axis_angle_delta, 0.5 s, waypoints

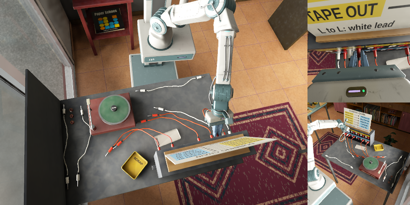R 716 168 145, 55 7 -83, 11 -99 -1, 10. Camera 882 -195 1020, -37 9 -93, 12 99 5

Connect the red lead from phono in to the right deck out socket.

position: -0.1 0.0 0.1; rotation: 0.37 -0.93 -0.02 0.8; gripper: 2.0
